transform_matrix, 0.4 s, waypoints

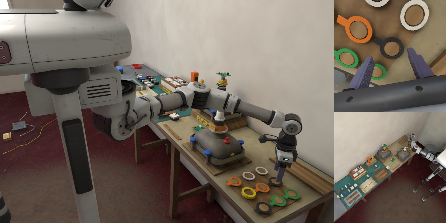R 844 -154 841, -1 -1 -100, 71 71 -1, 62. Base. Camera 92 -627 1470, 41 80 -43, 89 -45 2
matrix: -0.707 0.707 -0.007 0.844 0.707 0.707 -0.008 -0.154 0.000 -0.011 -1.000 0.841; gripper: 0.062
base: 0.000 0.000 0.000

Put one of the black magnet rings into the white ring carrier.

matrix: -0.706 0.708 -0.008 0.848 0.708 0.706 -0.008 -0.152 0.000 -0.011 -1.000 0.805
